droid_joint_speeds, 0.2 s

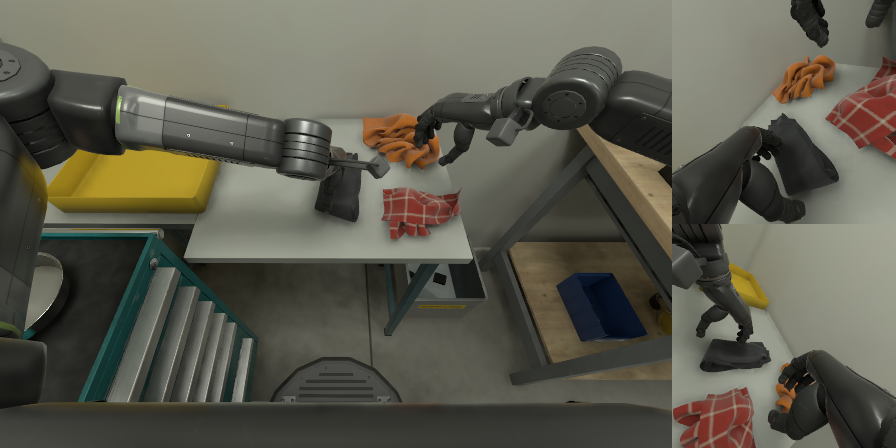R joints 91 62 -89 113 81 -45 12, 486 -183 162, 13 11 -99, 73 66 17, 39, tips 15 20 124, 21 74 125, 4 73 125, -12 74 122, -27 76 109. L joints 97 22 -109 109 51 -67 88, 465 6 71, 0 0 -100, -98 21 0, 73, tips 15 -3 125, 21 -91 126, 4 -91 126, -12 -92 121, -27 -91 109. Torso joints 329. Base. Head 0 55. Camera 72 -2 529, 56 0 -83, 0 -100 0

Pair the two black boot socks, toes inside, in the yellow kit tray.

[0.00, 0.00, 0.00, 0.00, 0.00, 0.00, 0.00, 0.60, 0.000, 0.000, 0.000, 0.000, 0.000, 0.000, 0.000, 0.000, 0.000, 0.000, 0.000, 0.000, 0.000, 0.000, 0.000, -0.12, -0.01, -0.05, -0.01, -0.15, 0.02, 0.06, 0.24, 0.000, 0.000, 0.000, 0.000, 0.000, 0.000, 0.000, 0.000, 0.000, 0.000, 0.000, 0.000, 0.000, 0.000, 0.000, 0.000, 0.000, 0.000, 0.00, 0.00, 0.00]
